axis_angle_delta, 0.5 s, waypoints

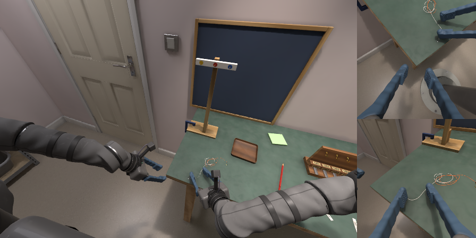R 420 15 22, 72 44 -53, 55 -83 6, 46. L 375 180 32, 33 -45 -83, -80 -60 0, 40. Camera 100 22 633, 71 19 -68, 26 -97 0

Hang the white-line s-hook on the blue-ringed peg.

right position: -0.4 2.8 -0.1; rotation: -0.04 0.00 -1.00 5.6; gripper: 4.6
left position: 0.3 0.3 -0.1; rotation: 0.01 -0.02 -1.00 5.3
